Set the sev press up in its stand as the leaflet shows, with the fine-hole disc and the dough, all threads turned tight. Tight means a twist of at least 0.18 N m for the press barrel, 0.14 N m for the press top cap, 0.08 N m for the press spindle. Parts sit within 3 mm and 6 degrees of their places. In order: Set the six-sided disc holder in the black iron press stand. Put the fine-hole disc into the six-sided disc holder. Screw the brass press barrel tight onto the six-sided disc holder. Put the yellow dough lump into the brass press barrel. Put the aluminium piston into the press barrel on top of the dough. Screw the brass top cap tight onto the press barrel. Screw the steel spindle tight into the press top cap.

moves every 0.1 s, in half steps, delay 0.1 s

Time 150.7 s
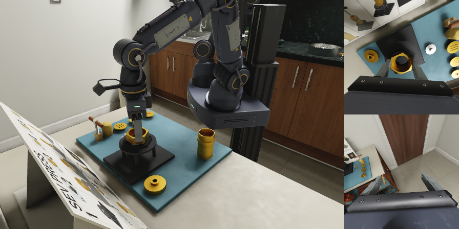C527 R482541574427557462460510591110e600503575 L474589391500600500472500596058e533495429

L502508501
L502510501
L501508503
L501506503
hold
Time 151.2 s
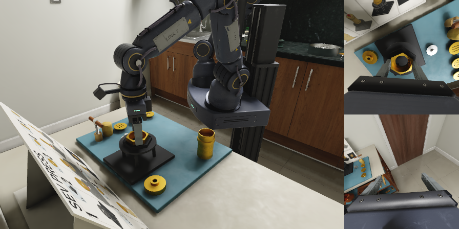C527 R482541574427557462460510591110e600503575 L474591391500600500472500596058e532496429

L502498501
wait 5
L501498503500500500511
hold
hold
hold
hold
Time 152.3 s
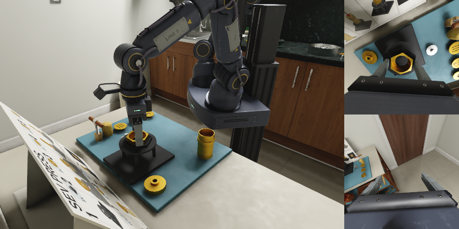C527 R482541574427557462460510591110e600503575 L474591391500600500472500596069e532496429

hold
L500484500
L500472504
L498468521499500502500
L493478546499502506500
L484490577498506513500
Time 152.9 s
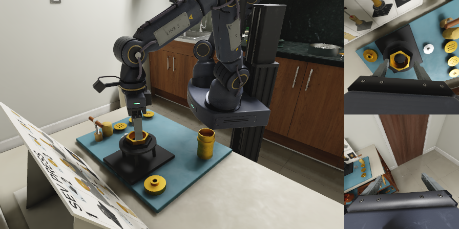C527 R482541574427557462460510591110e600503575 L473586395498600500473500596069e535493431

L477502600497508519500
L475510608497510523500
L477516600496510525500e522478536
L477518598496510525500e508478551
L477520598497510523500e499478560
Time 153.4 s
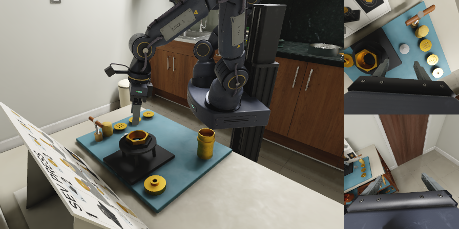C527 R482541574427557462460510591110e600503575 L467589420479598497481499598069e541488440

L478520597497510523500e495484560
L477524596495510522500e486486563
L477526594495508522500e479490563
L481528582496506516500e472494560
L487526565498504508500e469500554
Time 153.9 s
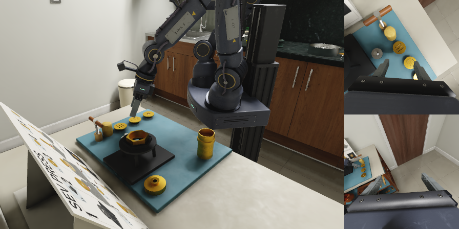C527 R482541574427557462460510591110e600503575 L461595444461592496488500599069e537485456

L494524539e472502538
L497520519e479504521
L500512504e487502507
L500506500e494502504
Le497500505
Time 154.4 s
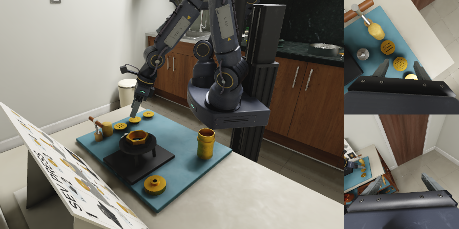C527 R482541574427557462460510591110e600503575 L460600449460592496489500599069e532485462

L502500501
hold
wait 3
L500498500499500502500
L501500498
hold
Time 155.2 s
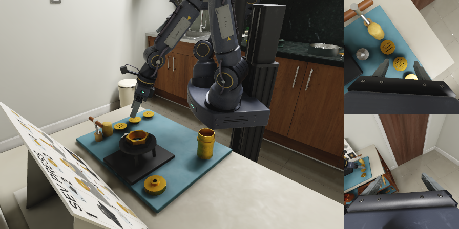C527 R482541574427557462460510591110e600503575 L460600449460591496489500599069e532485463

hold
hold
L503508499
L504518497
L504528497e472508497
L502532496e470510498
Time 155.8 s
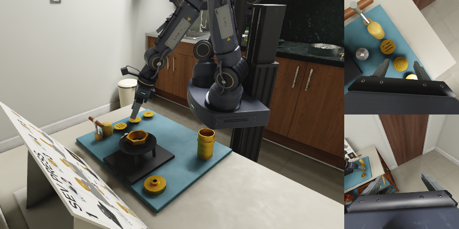C527 R482541574427557462460510591110e600503575 L460602449460591496489500599069e529486462

L501526498e474510498
L501518498500500500475e484508496
L502508501e491504500
Le495502502
L500500500
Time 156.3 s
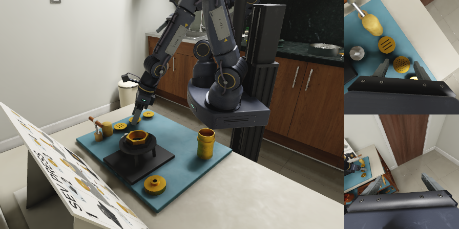C527 R482541574427557462460510591110e600503575 L460608448460591495489500599055e525488462

hold
hold
L500500500500500500495
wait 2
L503484499
L503466495
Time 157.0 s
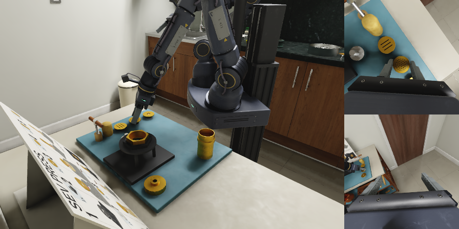C527 R482541574427557462460510591110e600503575 L460607448460591496489500599047e525488462

L505450480500498500500
L509442460500496500500
L515438429500492500500
L520442403500486500500
L524450385500482500500
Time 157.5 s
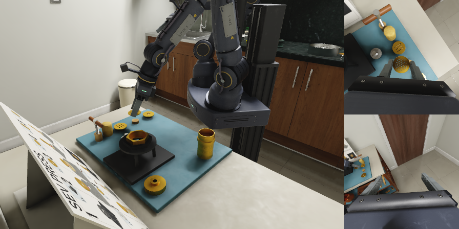C527 R482541574427557462460510591110e600503575 L463592435460591494484500599047e538484460

L524458380498482499500
L526466377498482499500
L525474378500484500500
L524480385500484500500
L520486403500488500500
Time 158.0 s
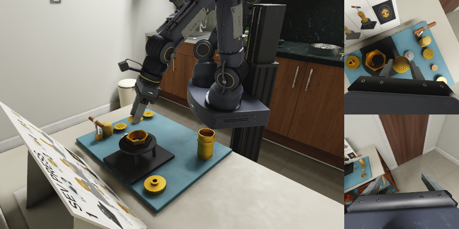C527 R482541574427557462460510591110e600503575 L470584404462592488469499595047e541484452

L516494423497492501500
L513500439
L507506463
L504510484
L502508496500500500500
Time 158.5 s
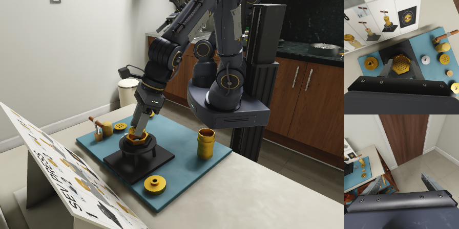C527 R482541574427557462460510591110e600503575 L473585390462591486466500594047e537486447

L502504501
hold
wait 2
L499500502
L499502502
L501508503
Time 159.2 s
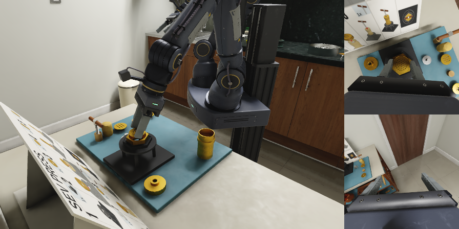C527 R482541574427557462460510591110e600503575 L473586390462591486466500594047e537487447

L502510501
L502508501
hold
hold
L502500501500500500512
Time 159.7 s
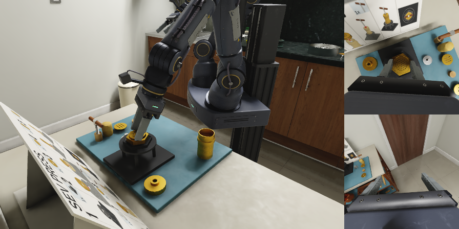C527 R482541574427557462460510591110e600503575 L473588390462591486465500594047e536487446

hold
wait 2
L500500500
hold
hold
L504486500
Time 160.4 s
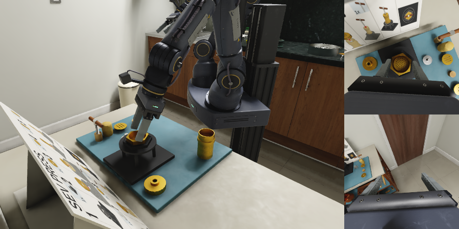C527 R482541574427557462460510591110e600503575 L473588391462591486465500594059e536487446

L513474502503498499515
L542466505507490495500
L570470508512482490500e565488504
L584478511513476487500e570490499
L580488509515472483500e564496494
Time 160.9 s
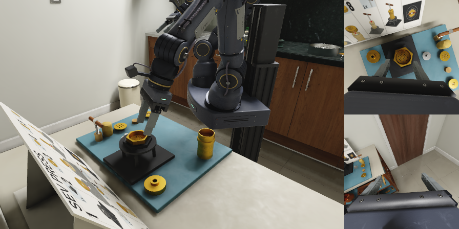C527 R482541574427557462460510591110e600503575 L483581392467594488458496590074e548484447

L580492511516470481500e543496504
L595496512518464478500e492490543
L615494515518456473500e435488584
L617494516516456472500e406498589
L607498514513460475500e402512570
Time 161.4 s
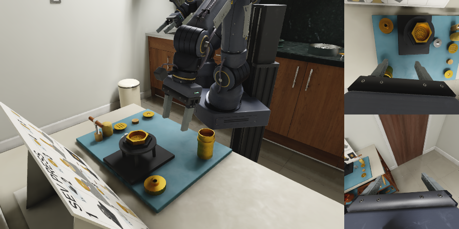C527 R482541574427557462460510591110e600503575 L507580395488599495430495571074e543483460

L589506511509472482500e427514539
L570510508505484489500e465508516
L547514505503494495500e491502500
L521516502e500500496
L506512501499500497500e501500494
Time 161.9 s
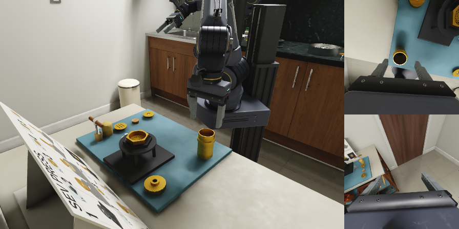C527 R482541574427557462460510591110e600503575 L525582397499600500418499558074e534485464

L502506501e500500496
L502502501e498500499
hold
hold
L499502502
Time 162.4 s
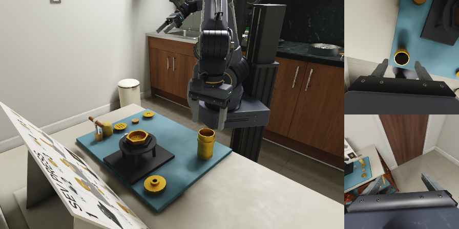C527 R482541574427557462460510591110e600503575 L526583397500600500418500558074e534485464

L500512500
L500526500
L501538498
L500542500
L500534500
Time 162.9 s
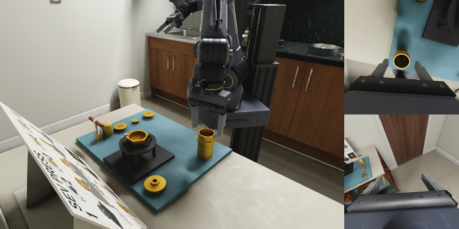C527 R482541574427557462460510591110e600503575 L526591397500600500418500558074e534485459

L500522500499500502463
L500510500
L500506500500500500500
hold
hold
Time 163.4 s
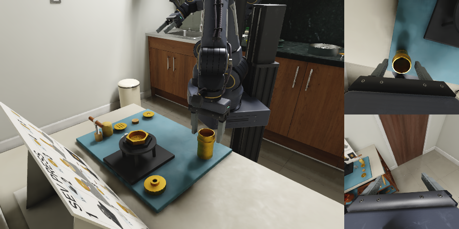C527 R482541574427557462460510591110e600503575 L526594397500600500418500558063e534485456

hold
hold
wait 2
L500486500
L497470501
L479452498
